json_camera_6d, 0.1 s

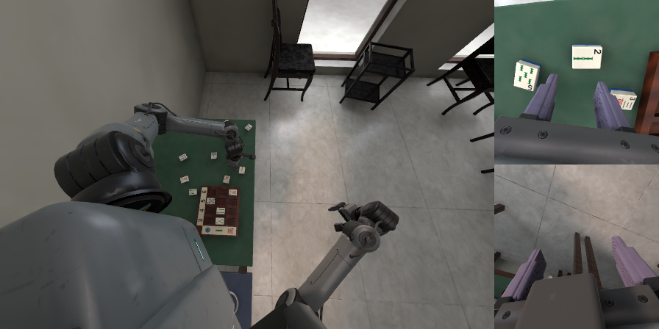R 384 227 675, 0 36 93, 51 80 -31, 94. L -59 1 930, 0 37 93, -31 88 -35, 51. Base. Head 59 69. Camera 929, 0 -36 -93
{"right": {"position": [0.384, 0.227, 0.675], "rotation": [0.860, -0.476, 0.185, 0.510, 0.801, -0.312], "gripper": 0.094}, "left": {"position": [-0.059, 0.001, 0.930], "rotation": [0.951, 0.287, -0.112, -0.308, 0.885, -0.349], "gripper": 0.051}, "base": [0.000, 0.000, 0.000], "head": [1.035, 1.200]}

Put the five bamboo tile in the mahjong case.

{"right": {"position": [0.384, 0.227, 0.675], "rotation": [0.860, -0.475, 0.185, 0.510, 0.801, -0.312], "gripper": 0.094}, "left": {"position": [-0.054, -0.042, 0.950], "rotation": [0.924, 0.357, -0.136, -0.382, 0.863, -0.332], "gripper": 0.051}, "base": [0.000, 0.000, 0.000], "head": [1.035, 1.200]}
